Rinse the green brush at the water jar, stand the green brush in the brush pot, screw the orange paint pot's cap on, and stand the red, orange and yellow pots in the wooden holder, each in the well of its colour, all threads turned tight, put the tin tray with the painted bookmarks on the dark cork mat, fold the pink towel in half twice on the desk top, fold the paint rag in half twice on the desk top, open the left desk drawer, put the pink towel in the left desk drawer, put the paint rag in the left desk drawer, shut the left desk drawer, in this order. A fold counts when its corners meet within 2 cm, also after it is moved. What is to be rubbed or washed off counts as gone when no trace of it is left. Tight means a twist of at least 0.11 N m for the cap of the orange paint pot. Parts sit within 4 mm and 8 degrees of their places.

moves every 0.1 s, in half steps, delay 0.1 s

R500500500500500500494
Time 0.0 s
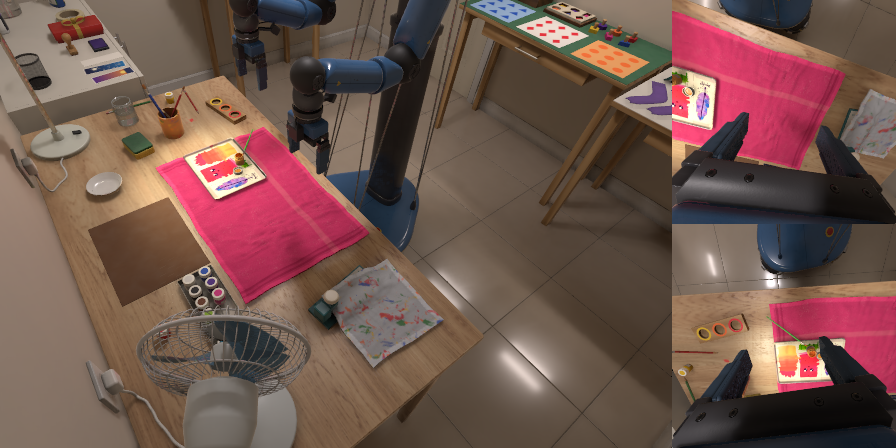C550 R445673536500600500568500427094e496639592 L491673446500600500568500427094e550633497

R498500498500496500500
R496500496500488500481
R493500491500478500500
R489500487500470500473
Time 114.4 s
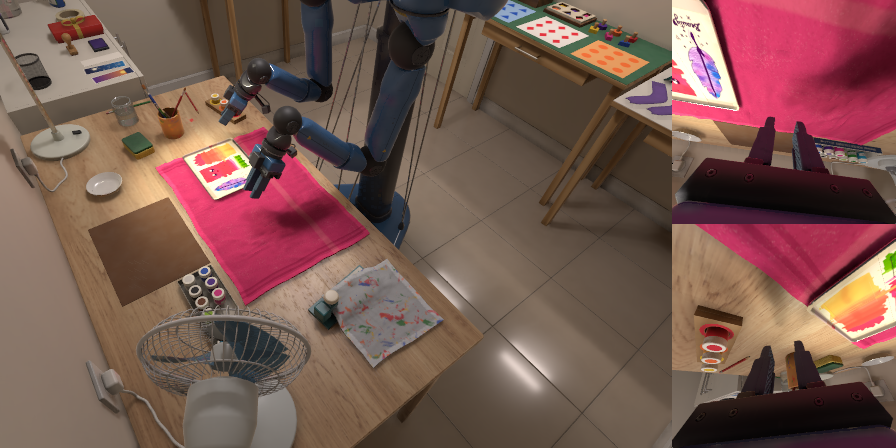C550 R414713539440580499502500400030e496709587 L449710452455583467559500419027e538708489

R479502454498466496500 L477514536
R479504454500468498496 L475514536500500500497
R479506456500468498500 L475516534
R481508457500466498500 L477516534
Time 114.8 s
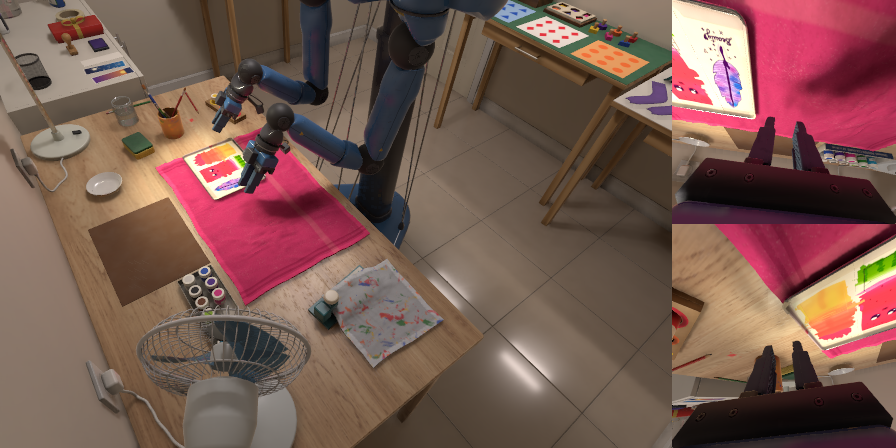C550 R410714530444582486524500403026e493710584 L444713459455583466559500419027e537708490

R481510459500466498500 L480516533
R481510461500468498497 L480516531
R480510467500472500500 L482514527
R482508471500474500500 L486512523
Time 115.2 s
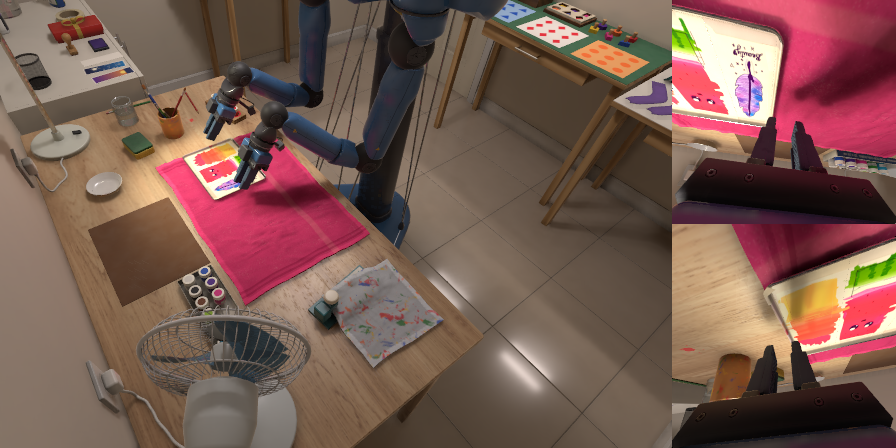C550 R405717521450582473548500412023e488710580 L440716466455583466559500419024e535708492

R487506479500480498500 L491508517
R493504487500488498500 L493506512
R497502492500494500500 L496502506
hold
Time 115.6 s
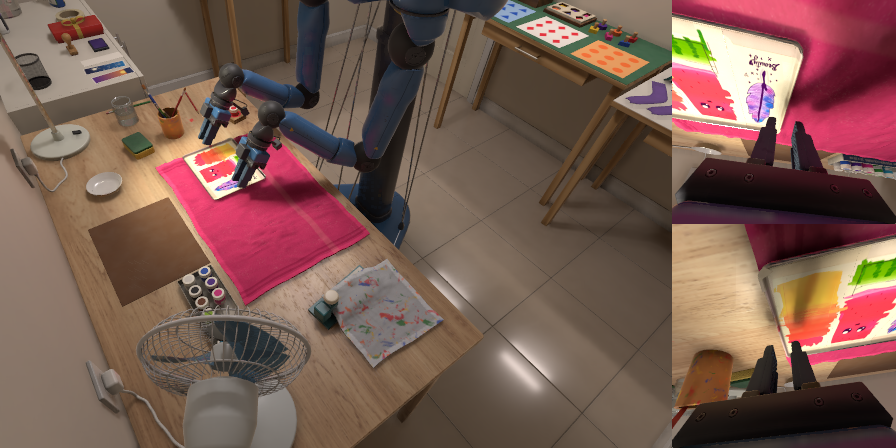C550 R403718516455583467559500419023e485709577 L438718469455583467559500419024e534708493

R500500500
hold
hold
hold
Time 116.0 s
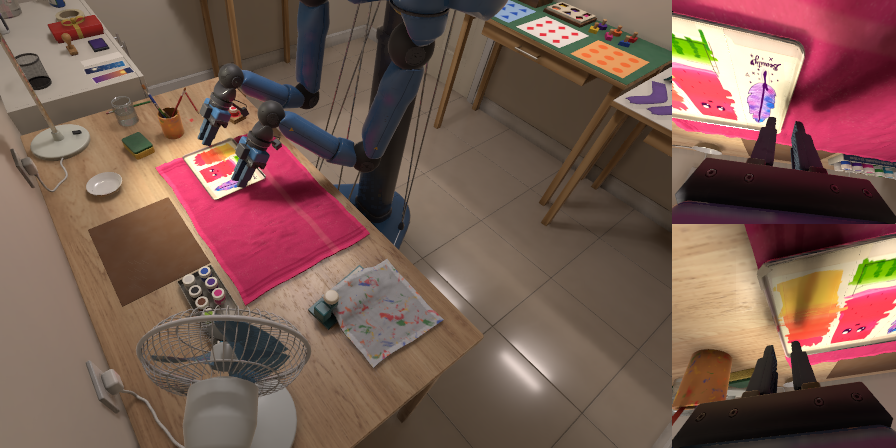C550 R403718516455583467559500419023e485709577 L437718469455583467559500419024e534708493

hold
hold
hold
R500510502500498500496 L500510500500500500495
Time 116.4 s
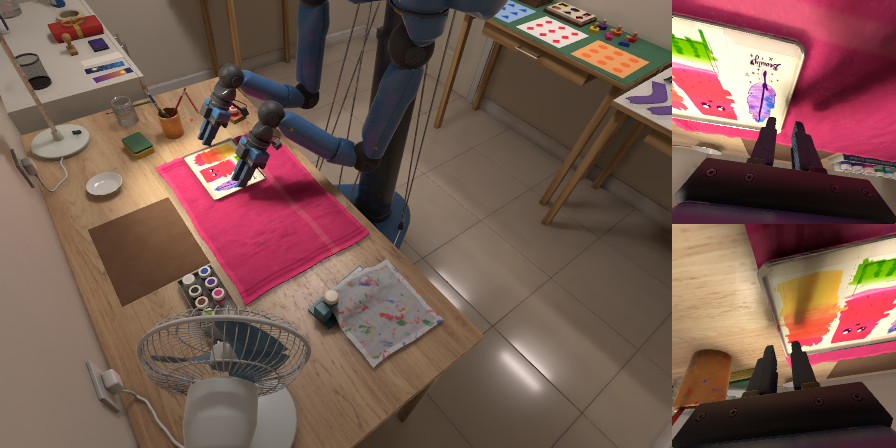C550 R403718516455583467559500419023e485709577 L437718469455583467559500419024e534708493

R500522502500498500493 L500522500502500500492
R498526502 L500528500
R498524502 L500524500
R500516502 L500514500
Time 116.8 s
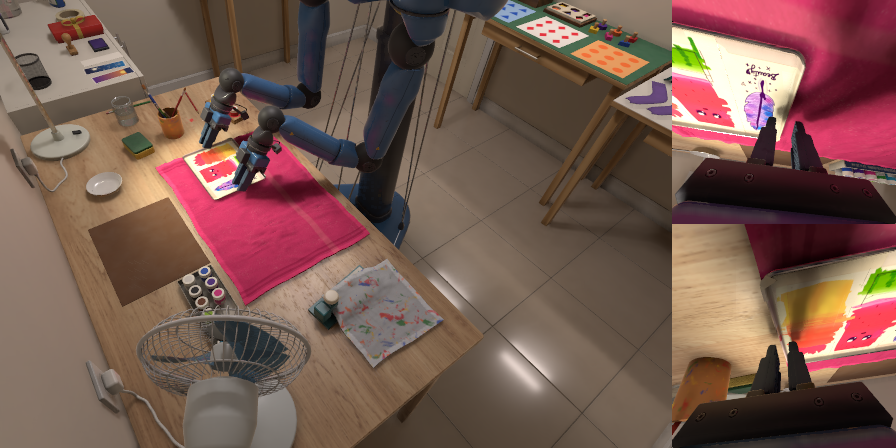C550 R402723517455583467559500420016e487710579 L437723469455583467559501419016e536708493

hold
hold
R500498500500500500484 L500500500500500500484
hold
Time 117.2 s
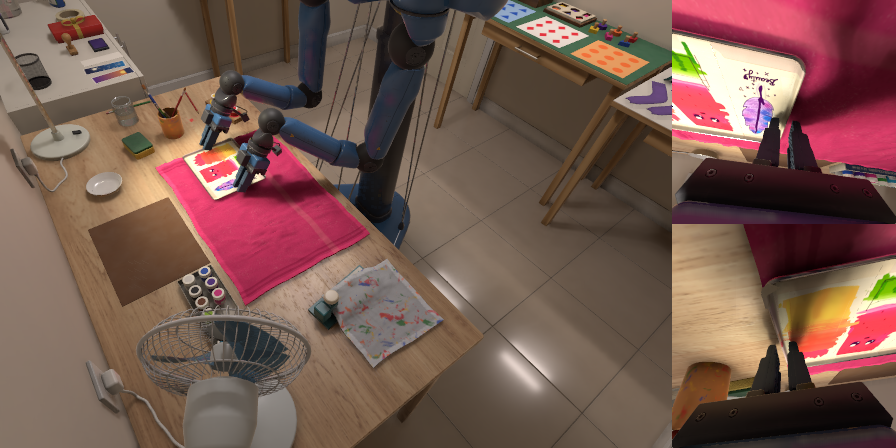C550 R402724517455583467559500420016e487710579 L437724469455583467559501419009e537708493

hold
hold
R500500500
hold
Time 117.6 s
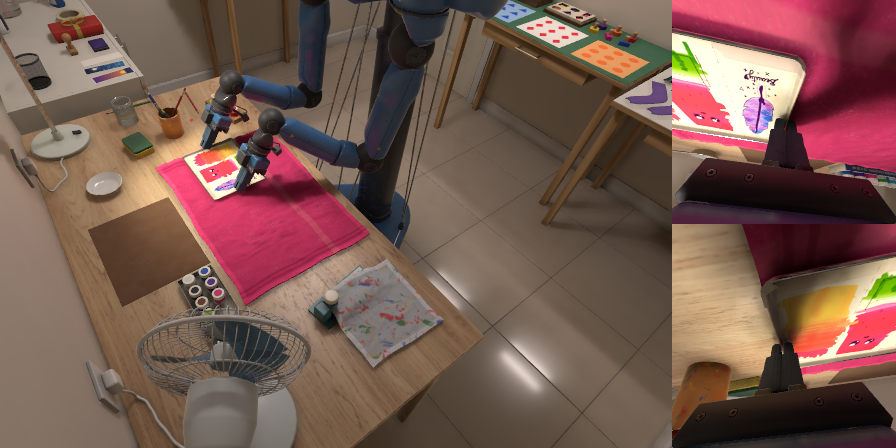C550 R402724517455583467559500420004e487710579 L437724469455583468559501419004e537708493

L500500500498500498500
hold
hold
R500496500 L500496500
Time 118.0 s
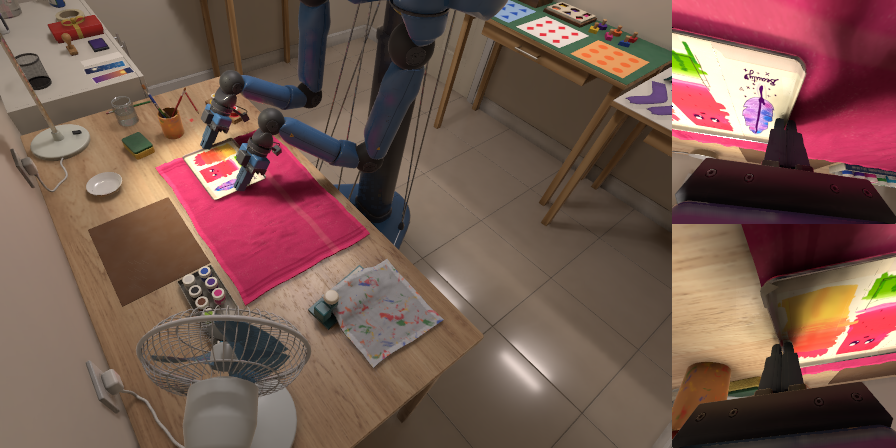C550 R402724517455583466559500419004e487710579 L437724469455583467559500420004e536708493

R498492500 L500490500
R498486498 L498484498
R496482498 L496482498
R494480498 L494482496
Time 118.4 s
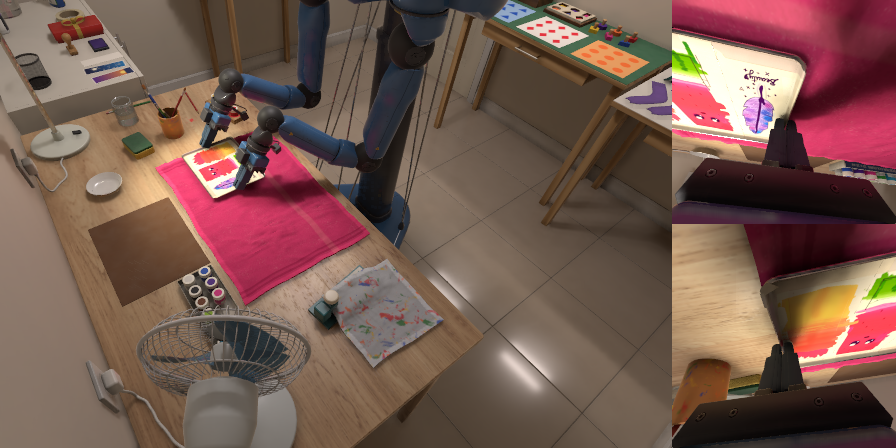C550 R402722516455583467559499419004e486710578 L437721469455583467559500419004e535708493

R494480496 L494482496
R494486496 L494486496
R496492498 L496490498
hold
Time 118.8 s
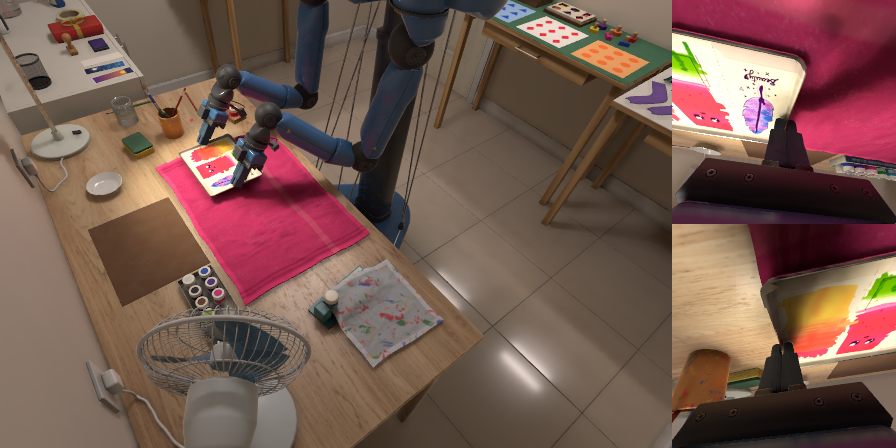C550 R401719516455583467559499419004e483709576 L436719468455583467559500419004e533707492

R500496500
L500498500
hold
R500500498 L500498498
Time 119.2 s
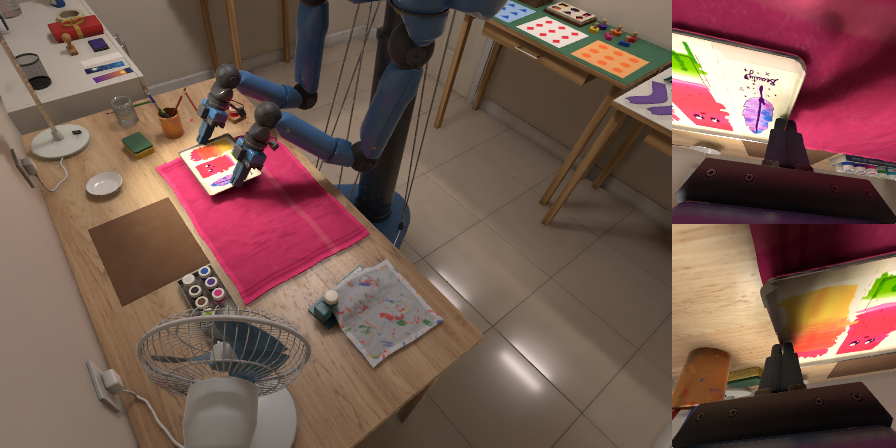C550 R401718516455583467559500419004e483709576 L435718468455583467559500419004e532707492

R495498488 L495498488
R490496475 L490498475
R483496459 L483496459
R478494448 L478494446
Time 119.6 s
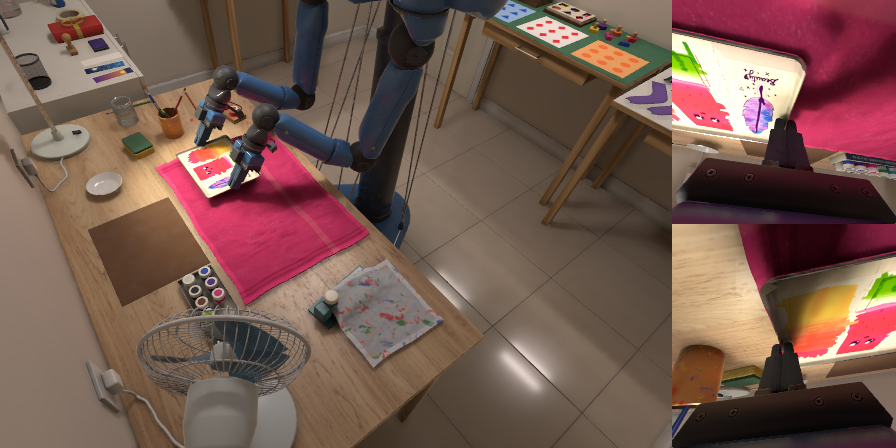C550 R399718512455583467559500419004e481709574 L434718464455583467559500419004e531707491

R476494444 L476494444
R476494444 L476496444
R476494444 L476496444
R476496444 L474496444
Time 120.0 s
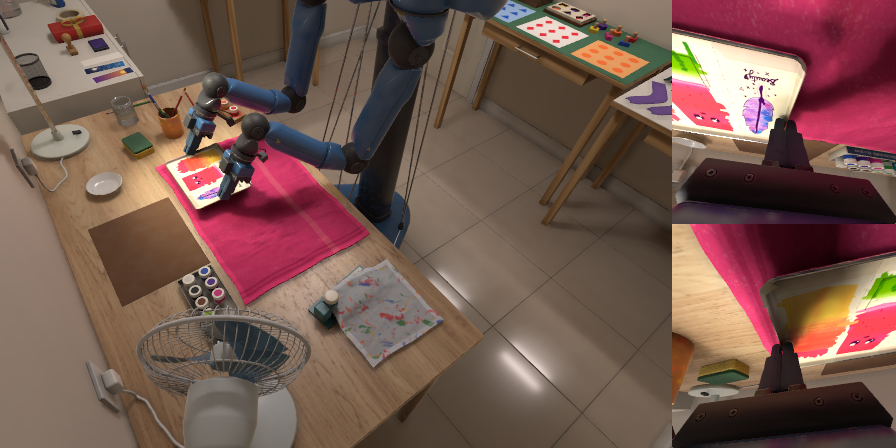C550 R393717499455583467559500419004e473707566 L428717452455583468559500419004e525705487

R476496444 L474496444
R476496444 L476496444
R476498444 L476496444
R476498444 L474498444
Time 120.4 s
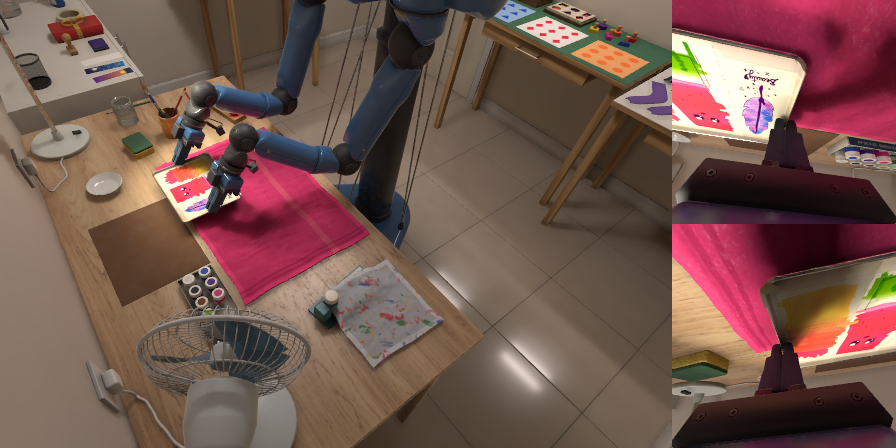C550 R387717487455583467559500419004e466703558 L422717439455583468559500419004e518702482

R476498444 L474498444
R474498446 L474498446
R474498444 L476498446
R476498444 L476500444
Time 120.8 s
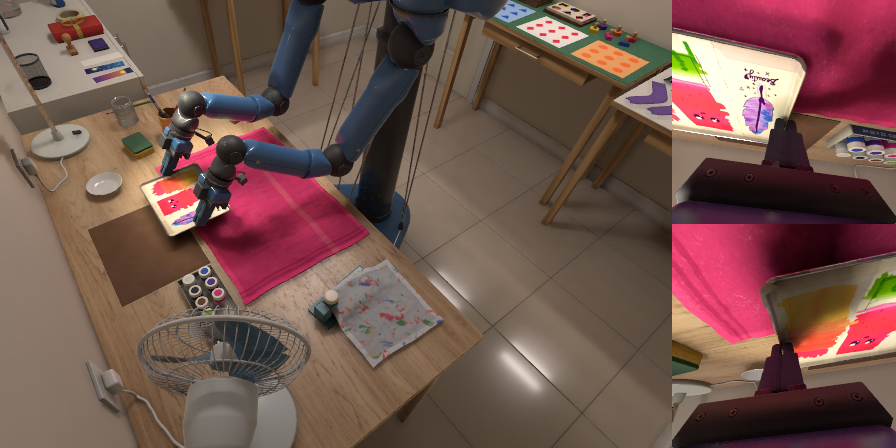C550 R382717474455583467559500419004e460698549 L416717427455583468559500419004e512698476

R476498446 L474500444
R474500446 L474500444
R474500446 L474500446
R474502446 L474502446
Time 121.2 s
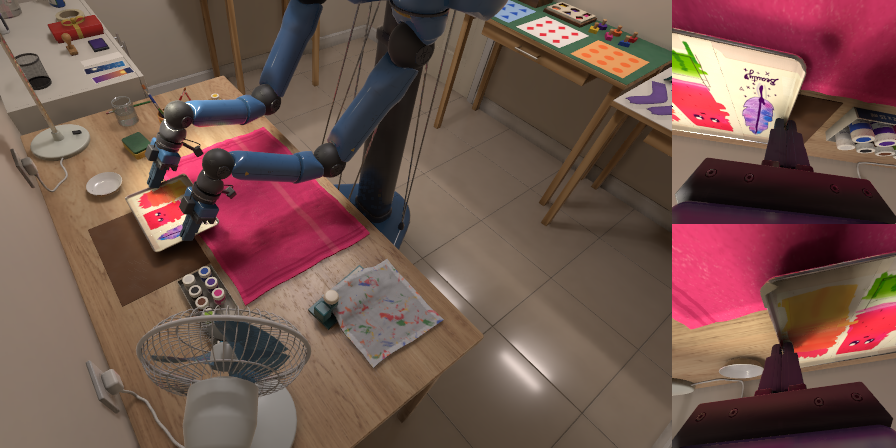C550 R375717460455583467559500419004e452689538 L410717413455583468559501419004e504691468

R476502444 L474502444
R476502444 L476504444
R476504446 L476504446
R476506448 L476506448
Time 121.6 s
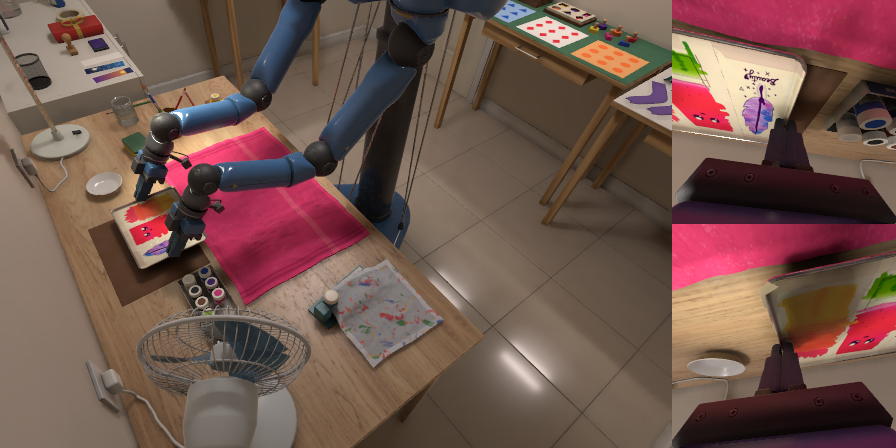C550 R370718449455583467559500419004e448682531 L405719402455583468559501419004e499685462

R477512454 L477510454
R481516463 L483514463
R488516475 L490516475
R495514488 L495514488
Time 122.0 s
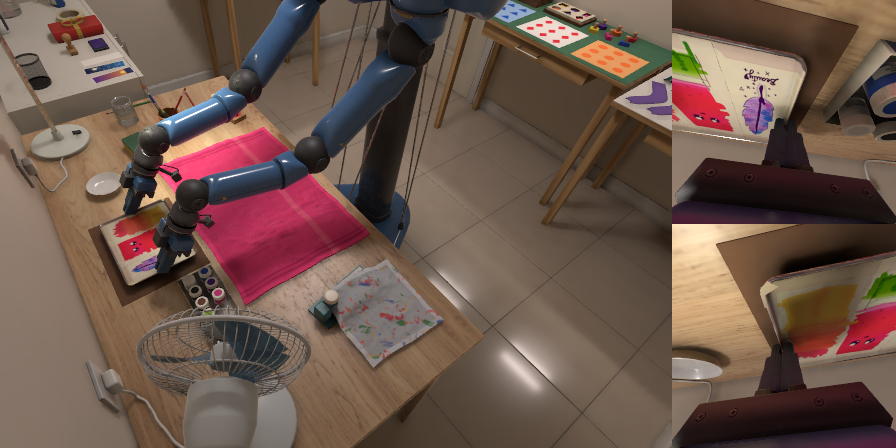C550 R365721439455583467559500420004e442669522 L400722392455583467559500419004e494676455

R498510496 L498510496
R500506500 L498506498
R500506500 L500506500
R500506500 L500504500
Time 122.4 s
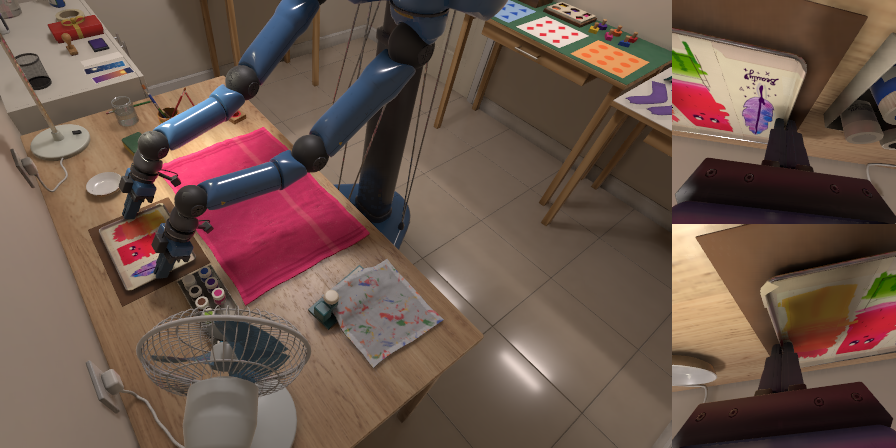C550 R364724438455583466559499419004e441665520 L399724391455583467559500419004e492674454

L502502502
hold
R502498502 L500500502
hold
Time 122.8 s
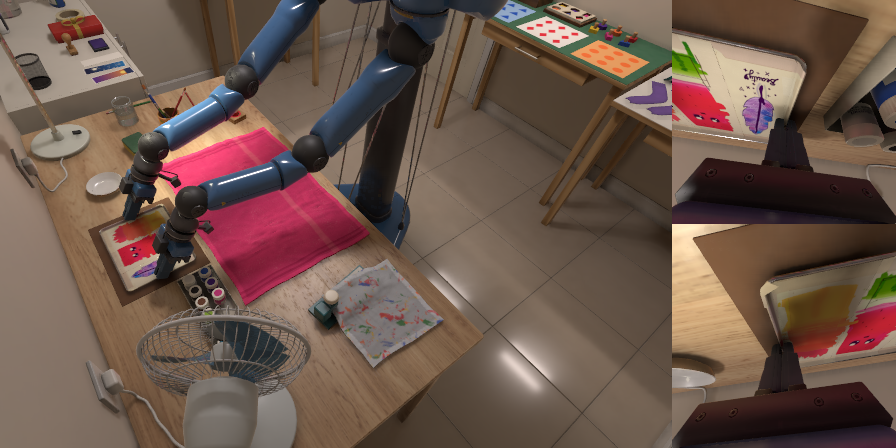C550 R364725438455583467559500420004e440664520 L399725391455583467559500420004e493674454

L500500500
hold
R500500500 L500502500
R500502500500500500513 L500502500500500500513
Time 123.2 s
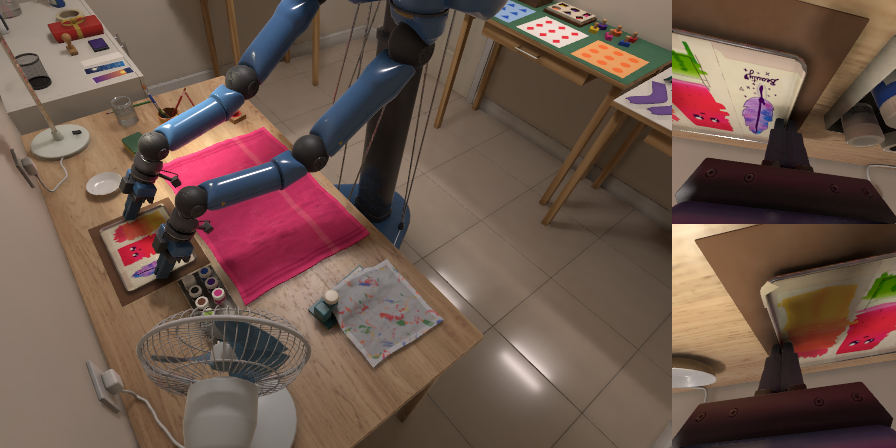C550 R365725438455583467559500419004e440665520 L399725391455583467559500419004e492674454

hold
L500504500
hold
hold
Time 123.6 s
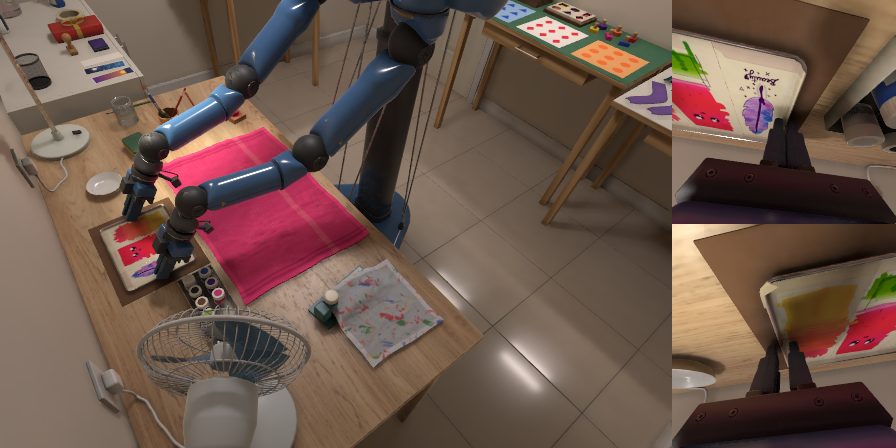C550 R365725438455583466559499419017e440664520 L399725391455583467559501419014e492674454

hold
hold
hold
R504480502500500500503 L504480504
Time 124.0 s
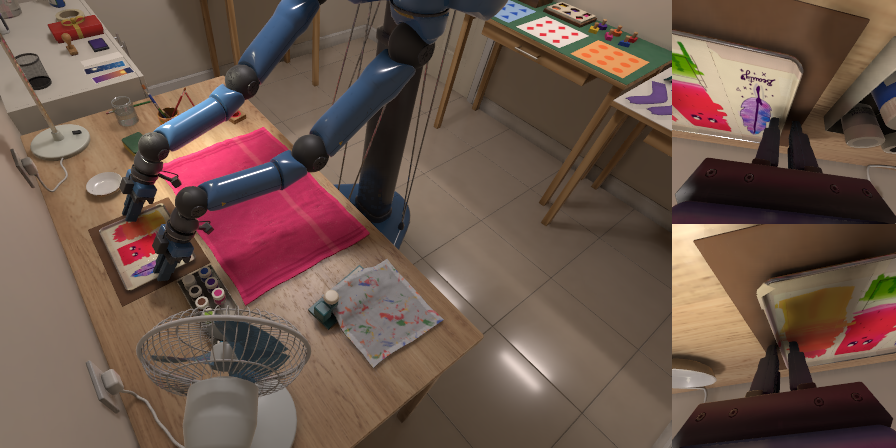C550 R365725438455583467559500419017e440664520 L399725391455583467559500419017e492674454

R505458508500500500507 L510460507500502500507
R508448525500510496500 L519446509498510496500
R507448543499520492509 L527444510499520492509
R501458548499528490500 L530458506499526488500
